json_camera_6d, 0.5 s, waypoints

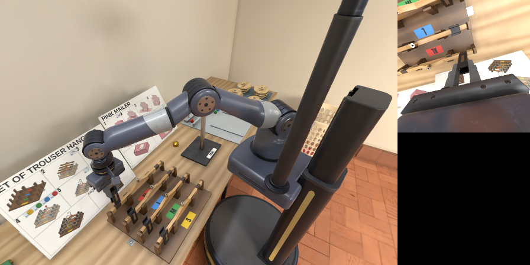R -312 212 718, -6 79 61, -49 51 -71, 23. Base. Camera 776, 4 -80 -60
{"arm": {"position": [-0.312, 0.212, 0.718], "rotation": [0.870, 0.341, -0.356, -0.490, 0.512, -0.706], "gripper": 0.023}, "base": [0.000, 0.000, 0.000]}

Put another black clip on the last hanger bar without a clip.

{"arm": {"position": [-0.312, 0.226, 0.728], "rotation": [0.870, 0.343, -0.355, -0.490, 0.512, -0.706], "gripper": 0.000}, "base": [0.000, 0.000, 0.000]}
